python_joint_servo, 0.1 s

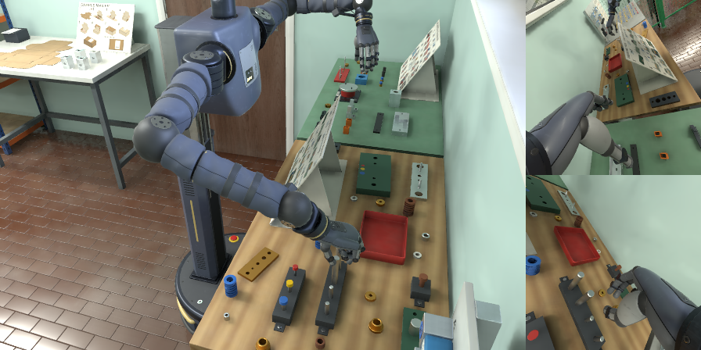R joints 85 85 -108 89 123 -34 -50, 494 -478 943, 6 4 -100, 85 52 7, 21, tips 15 29 124, 23 65 125, 6 65 125, -10 40 66, -21 39 59. L joints 60 90 -55 103 123 -75 -59, 418 399 1095, 0 0 -100, -34 94 0, 96, tips 15 12 123, 21 -106 124, 4 -106 125, -13 -107 122, -28 -104 102. Torso joints 760. Base. Camera 563 -1204 1672, -27 78 -56, 95 30 -4
right.servo_j([1.479, 1.488, -1.879, 1.554, 2.152, -0.592, -0.873])
right.gripper.move(0.021)
right.move_thumb(0.015, 0.029, 0.124)
right.move_index(0.023, 0.065, 0.125)
right.move_middle(0.006, 0.065, 0.125)
right.move_ring(-0.010, 0.040, 0.066)
right.move_little(-0.021, 0.039, 0.059)
left.servo_j([1.046, 1.568, -0.957, 1.802, 2.138, -1.303, -1.035])
left.gripper.move(0.096)
left.move_thumb(0.015, 0.012, 0.123)
left.move_index(0.021, -0.106, 0.124)
left.move_middle(0.004, -0.106, 0.125)
left.move_ring(-0.013, -0.107, 0.122)
left.move_little(-0.028, -0.104, 0.102)
torso.move(0.760)
base.move(0.000, 0.000, 0.000)

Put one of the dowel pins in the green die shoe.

right.servo_j([1.362, 1.467, -1.886, 1.479, 2.364, -0.541, -1.144])
right.gripper.move(0.022)
right.move_thumb(0.015, 0.028, 0.124)
right.move_index(0.023, 0.066, 0.125)
right.move_ring(-0.010, 0.040, 0.065)
left.servo_j([1.045, 1.561, -0.958, 1.793, 2.139, -1.314, -1.048])
